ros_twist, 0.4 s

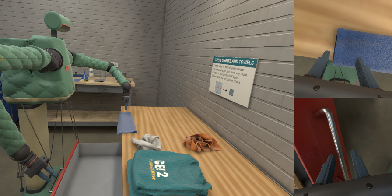R 200 -596 716, 67 0 -75, -75 0 -67, 34. L 610 178 862, 0 -9 -100, 0 -100 9, 55. Base. Camera 542 -1461 1387, 16 96 -24, 99 -14 7

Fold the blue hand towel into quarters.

right_twist: {linear: {x: -0.032, y: 0.000, z: 0.083}, angular: {x: 0.00, y: 0.00, z: 0.00}}
right_gripper: {position: 0.034}
left_twist: {linear: {x: 0.000, y: 0.000, z: 0.000}, angular: {x: 0.00, y: 0.00, z: 0.00}}
left_gripper: {position: 0.055}
cmd_vel: {linear: {x: 0.000, y: 0.000}, angular: {z: 0.000}}
